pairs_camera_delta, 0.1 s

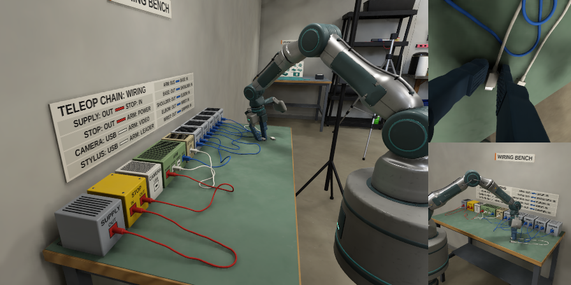R 251 -26 1279, 26 86 43, 87 -40 28, 19. Base. Camera 1239, 0 -94 -34

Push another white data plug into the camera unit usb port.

position x=+0 y=+2 z=+1 grip=-19
